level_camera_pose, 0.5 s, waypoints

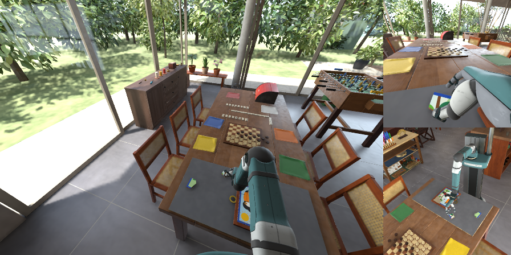R 271 898 628, -39 77 50, 78 -1 63, 40, tips 15 9 125, 15 84 125, 6 44 75. Base. Camera 1715, 0 61 80, 100 0 0
R568724407461577550578499563040t500500500i500500500m500500500 B500500500

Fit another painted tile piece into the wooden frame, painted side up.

R566732409459574554579499562034t500504500i500496500m500500499
